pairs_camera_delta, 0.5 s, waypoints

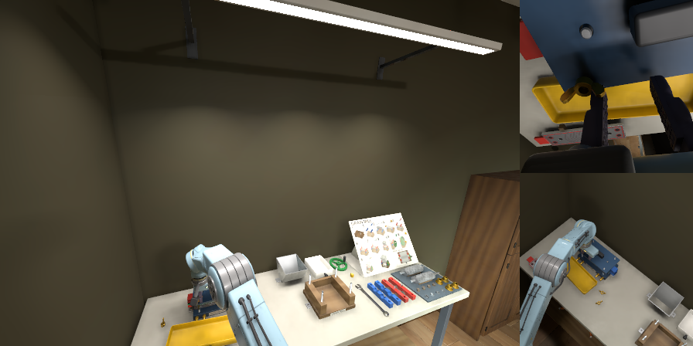R -242 528 742, 0 98 21, 96 -6 28, 38. Base. Camera 772, 0 -98 -21

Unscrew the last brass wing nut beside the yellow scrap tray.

position x=-30 y=-4 z=+15 rotation rx=+0.1 ry=+0.1 rz=-0.1 | base forward=+0 left=+0 turn_left=+0.0
